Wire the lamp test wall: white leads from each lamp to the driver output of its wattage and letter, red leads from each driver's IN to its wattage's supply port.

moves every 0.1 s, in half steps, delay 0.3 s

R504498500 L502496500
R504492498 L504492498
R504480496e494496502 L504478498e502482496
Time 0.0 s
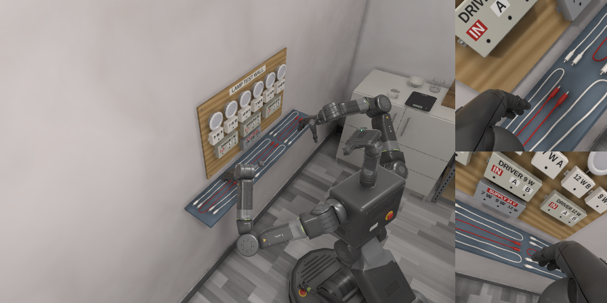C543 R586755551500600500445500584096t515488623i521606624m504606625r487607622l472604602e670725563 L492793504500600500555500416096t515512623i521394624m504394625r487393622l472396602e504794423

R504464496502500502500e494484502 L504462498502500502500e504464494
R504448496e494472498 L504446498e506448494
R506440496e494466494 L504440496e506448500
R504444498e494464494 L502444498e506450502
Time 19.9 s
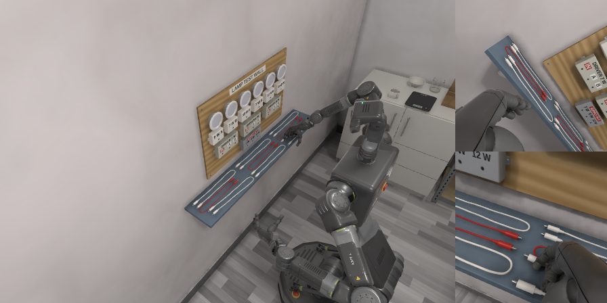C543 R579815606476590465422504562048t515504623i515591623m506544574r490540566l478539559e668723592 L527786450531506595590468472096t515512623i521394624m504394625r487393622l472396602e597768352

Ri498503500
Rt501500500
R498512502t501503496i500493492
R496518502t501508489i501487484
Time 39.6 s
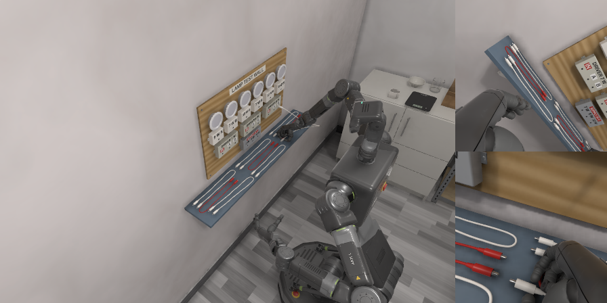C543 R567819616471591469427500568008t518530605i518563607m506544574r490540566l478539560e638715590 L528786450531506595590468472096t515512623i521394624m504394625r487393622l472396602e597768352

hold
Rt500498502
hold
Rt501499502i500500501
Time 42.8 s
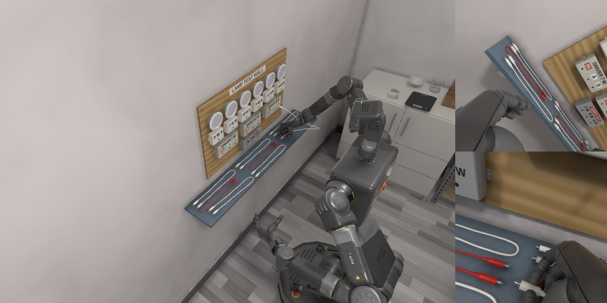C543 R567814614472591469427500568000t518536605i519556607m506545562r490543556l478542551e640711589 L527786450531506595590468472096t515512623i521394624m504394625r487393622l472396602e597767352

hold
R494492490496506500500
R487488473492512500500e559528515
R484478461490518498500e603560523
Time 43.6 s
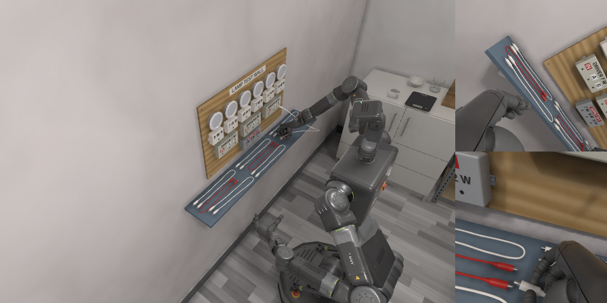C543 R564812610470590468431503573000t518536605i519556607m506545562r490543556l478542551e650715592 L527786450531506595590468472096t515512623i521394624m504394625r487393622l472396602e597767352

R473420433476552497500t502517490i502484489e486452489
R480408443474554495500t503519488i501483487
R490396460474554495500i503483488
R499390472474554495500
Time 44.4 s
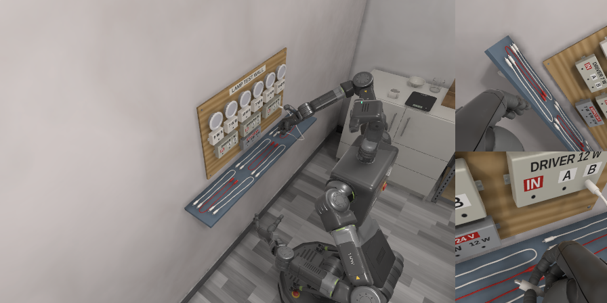C543 R557781589452582469487528595000t518536605i519556607m506545562r490543556l478542551e656707589 L527786450531506595590468472096t515512623i521394624m504394625r487393622l472396602e597767352

R513398529472554495500
R516412557474554497500
R504434582476550497500
R482460597480540497500
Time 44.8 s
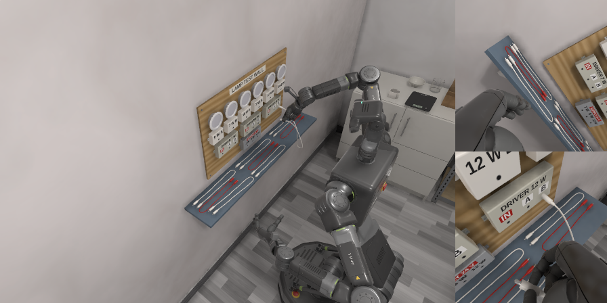C543 R559758588444579475522543587000t518536605i519556607m506545562r490543556l478542551e657696584 L527786450531506595590468472096t515512623i521394624m504394625r487393622l472396602e597768352

R458484592488526497500
R447500574494512498500
R454508548
R473506523
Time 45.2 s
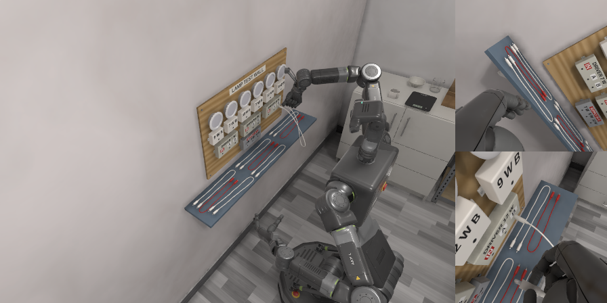C543 R560744602438577482549555568000t518536605i519556607m506545562r490543556l478542551e654692582 L528786450531506595590468472096t515512623i521394624m504394625r487393622l472396602e597767352

hold
Rt502515492i503486491r500500499
Rt501510495i502490494m500501499r500501499l500500499
Rt501507497i502492496
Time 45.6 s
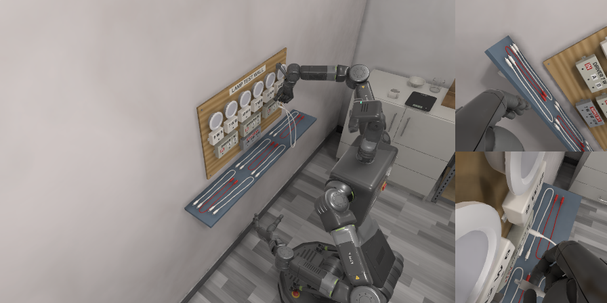C543 R552745613439577483553556563000t518536605i519556607m506545562r490543556l478542551e643693582 L527786450531506595590468472096t515512623i521394624m504394625r487393622l472396602e597767352

hold
R498500504t501508496m500500501l500500501
R498500504
hold
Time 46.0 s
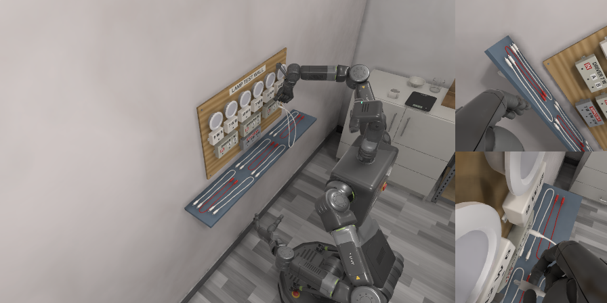C543 R552745612438577483553556564000t518536606i520556607m506546562r490544555l478542550e643693582 L527786450531506595590468472096t515512623i521394624m504394625r487393622l472396602e597767352

hold
hold
hold
hold
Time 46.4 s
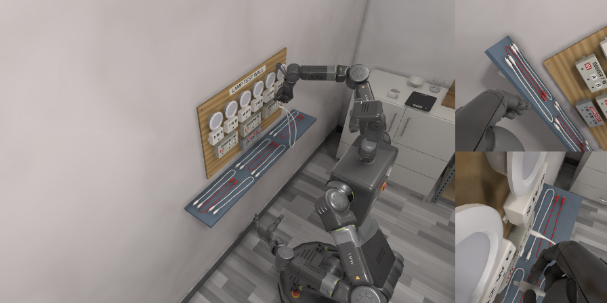C543 R552745613438577483553556564000t518536606i520556608m506546563r490544555l477542551e643693582 L527786450531506595590468472096t515512623i521394624m504394625r487393622l472396602e597767352

hold
hold
hold
hold
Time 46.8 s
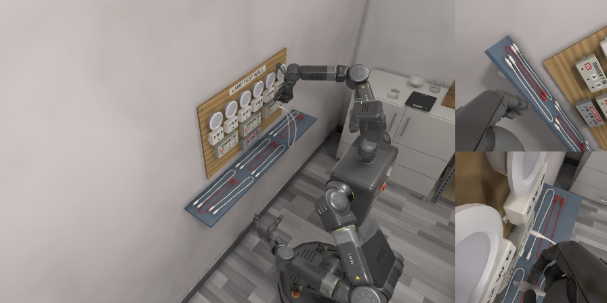C543 R552745613438577483553556564000t518536606i520556608m506546563r490544555l477542551e643693582 L527786450531506595590468472096t515512623i521394624m504394625r487393622l472396602e597767352

hold
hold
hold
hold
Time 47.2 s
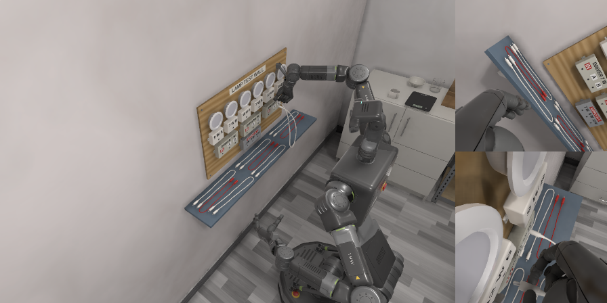C543 R552745613438577483553556564000t518536606i520556608m506546563r490544555l477542551e643693582 L527786450531506595590468472096t515512623i521394624m504394625r487393622l472396602e597767352

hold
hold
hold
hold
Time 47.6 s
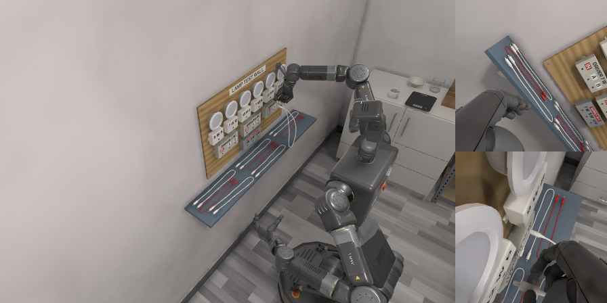C543 R552745613438577483553556564000t518536606i520556608m506546563r490544555l477542551e643693582 L527786450531506595590468472096t515512623i521394624m504394625r487393622l472396602e597767352

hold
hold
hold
R494500506500510500500t503508496m500499500r500499500l501500500
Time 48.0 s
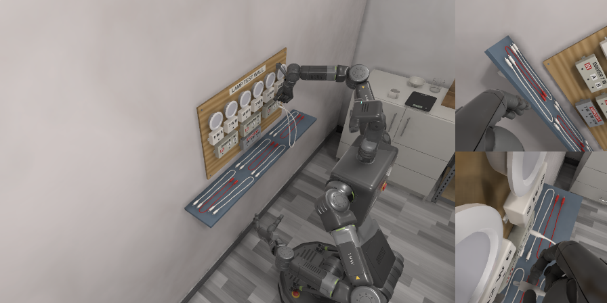C543 R552745613438577483553556564000t518536606i520556608m506546563r490544555l477542551e643693582 L527786450531506595590468472096t515512623i521394624m504394625r487393622l472396602e597767352

R490500510502520500500e484502499
R485500511502520500500e478500497
R485500511502514500500
R485500513
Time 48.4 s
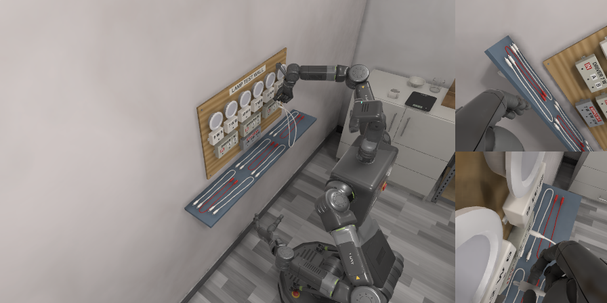C543 R551745613438577486555556562000t519536606i520556608m506545563r490543556l478542551e643693582 L527786450531506595590468472096t515512623i521394624m504394625r487393622l472396602e597767352

R489498512502506502500
R494496510506506506500
R498494510510510510500t501509495i500491494
R495494512t502511494i501489493
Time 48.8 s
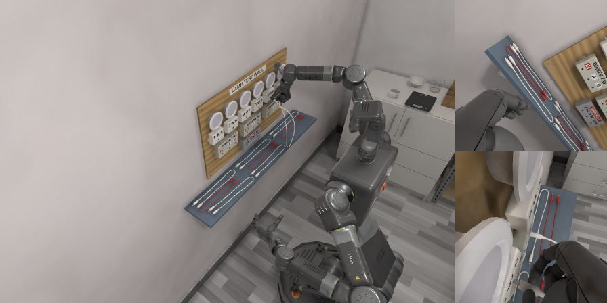C543 R548745615437577492560555558000t519536606i520556608m506545563r490543556l478542551e639693581 L527786450531506595590468472096t515512623i521394624m504394625r487393622l472396602e597767352

R489494512504504504500t503513493i502488492
R485496515t503516491i503487491
R481496517t503517490i503485490
R483496515t504519488i504483488
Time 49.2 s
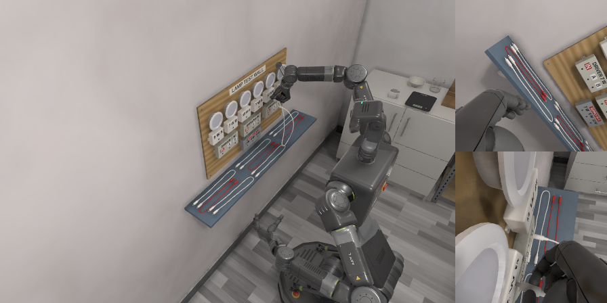C543 R548744616433574498560556557000t518536606i519556608m506545563r490543556l478542551e640693581 L528786450531506595590468472096t515512623i521394624m504394625r487393622l472396602e597767352

Rt505518489
R489496512
hold
hold
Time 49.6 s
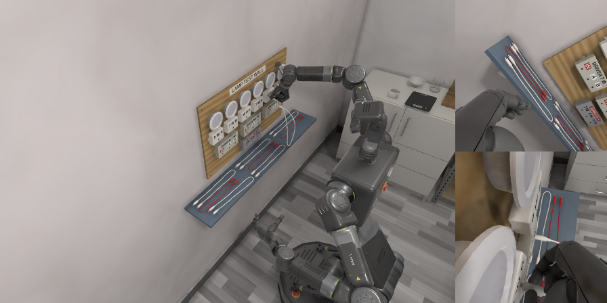C543 R547744617433574499561556557000t517537605i519557608m506545563r490543556l478542551e637693581 L528786450531506595590468472096t515512623i521394624m504394625r487393622l472396602e597767352

R490496510
hold
hold
hold
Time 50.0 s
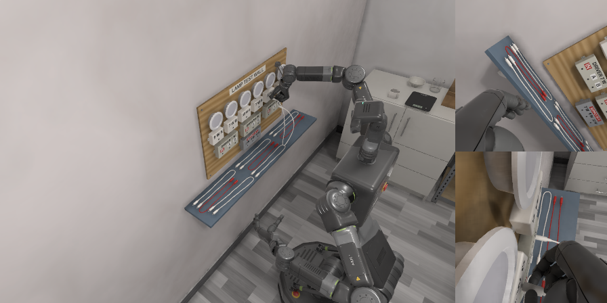C543 R546744618433574499560556557000t517537605i518557608m506545563r490543556l478542551e637693581 L527786450531506595590468472096t515512623i521394624m504394625r487393622l472396602e597767352

hold
hold
hold
hold
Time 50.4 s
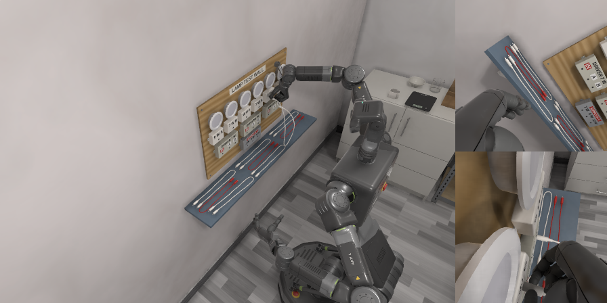C543 R546744618433574499560556557000t517537605i518557608m506545563r490543556l478542551e637693581 L527786450531506595590468472096t515512623i521394624m504394625r487393622l472396602e597767352

hold
R494498508
R494502508
R494502510
R492502510
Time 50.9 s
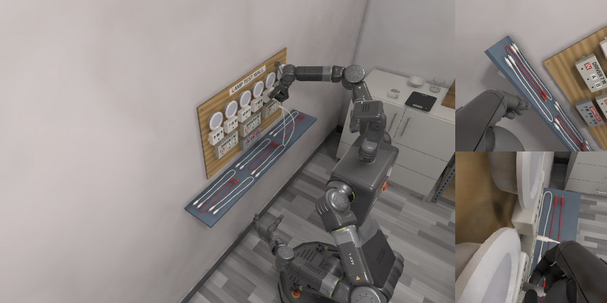C543 R546744618433574499560556557000t517537605i518557608m506545563r490543556l478542551e637693581 L527786450531506595590468472096t515512623i521394624m504394625r487393622l472396602e597767352

hold
hold
R498502504
R504502498
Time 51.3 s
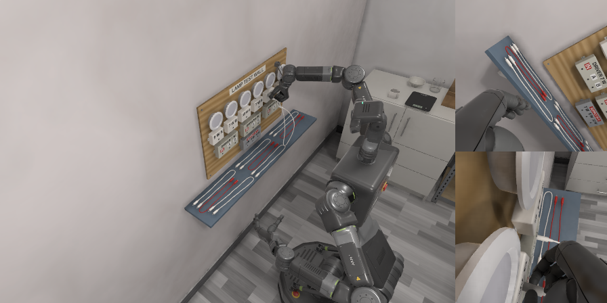C543 R546744618433574499560556557000t517536605i518557608m506545563r490543556l478542551e637693581 L528786450531506595590468472096t515512623i521394624m504394625r487393622l472396602e597767352

R506500496
hold
hold
hold
R502500500t502510495i502490494
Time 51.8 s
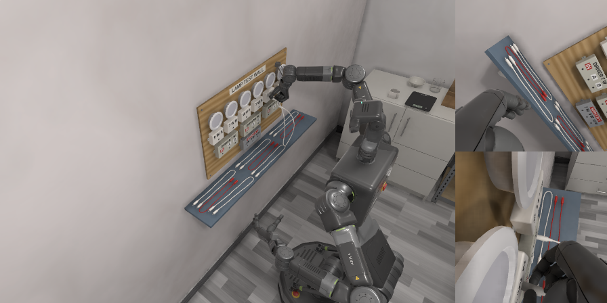C543 R546744618432574499560556557000t518536605i519557608m506545563r490543556l478542551e638693581 L527786450531506595590468472096t515512623i521394624m504394625r487393622l472396602e597767352

Rt499500500i500499500
Rt500499500i500501500
Rt500498500i500502500
Rt500498500i500502500
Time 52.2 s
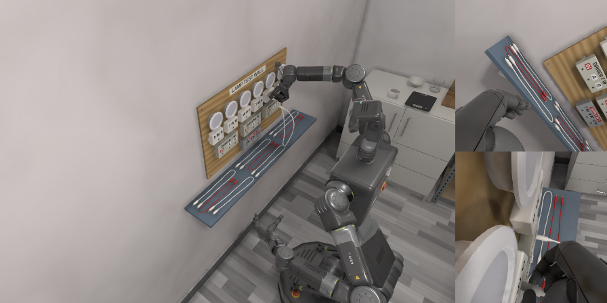C543 R546744618432574499560556557000t519536606i519556608m506545563r490543556l478542551e639693581 L527786450531506595590468472096t515512623i521394624m504394625r487393622l472396602e597767352

Rt500497500i500503500
Rt499495500i499506500m500499504r500499504l500498503
Rt499497500m500499506
Rm500500506r500498507l501498506
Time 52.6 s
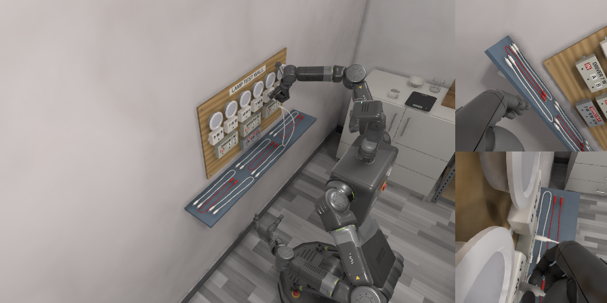C543 R547744617432574499560556557004t519533606i518559608m506545563r490543556l478542551e639693581 L527786450531506595590468472096t515512623i521394624m504394625r487393622l472396602e597767352

Rm500500506l501500504
R508492500m500500505r500501503l501500502
R522480499m500500504r500500502l500500502
R544476490r500500502
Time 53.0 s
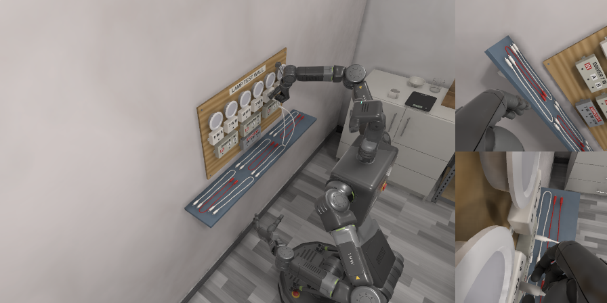C543 R547744617432574499560556557010t518530606i518564608m506544569r490541562l478540555e639692581 L527786450531506595590468472096t515512623i521394624m504394625r487393622l472396602e597767352

R565486477l500500502
R586500464m500500501r500499501
R600508454r500499501e606508503
R596510454l501499501e602518503
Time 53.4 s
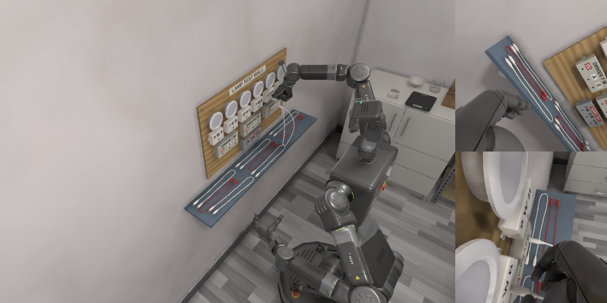C543 R551741617432574499560556557009t518530606i517564608m506544573r490541564l478540558e643691581 L527786450531506595590468472096t515512623i521394624m504394625r487393622l472396602e597767352

R576510463
R547508476
R520504491
hold
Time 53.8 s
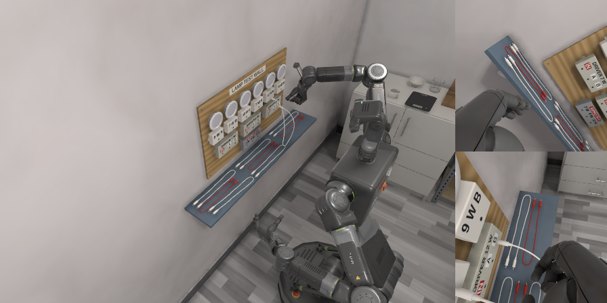C543 R571742607432573499560556557009t518530606i517565608m507544574r490540566l479539559e662692581 L528786450531506595590468472096t515512623i521394624m504394625r487393622l472396602e597767352

hold
hold
hold
hold
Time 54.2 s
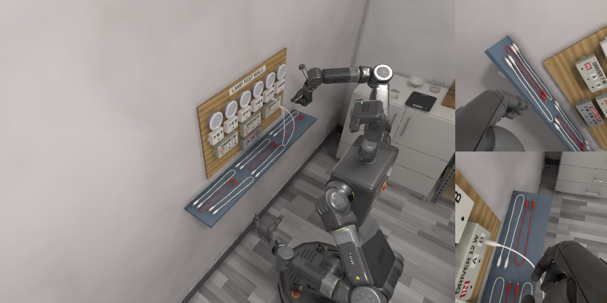C543 R575743605432573499560556557009t518530606i517565608m507544574r490540566l479539560e669694581 L527786450531506595590468472096t515512623i521394624m504394625r487393622l472396602e597767352

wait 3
B500503500
R500498500 B500511500
B500523500
B500535500
R488496491 B500546499
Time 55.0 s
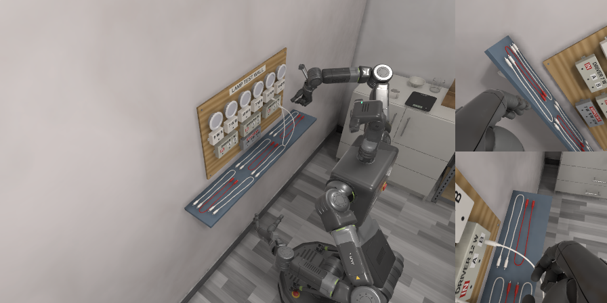C543 R575743605432574499560556557009t518530606i517565608m507544574r490540566l479539560e669694581 L527786450531506595590468472096t515512623i521394624m504394625r487393622l472396602e597767352

B500554499
B500560499
B500563500
B500562499
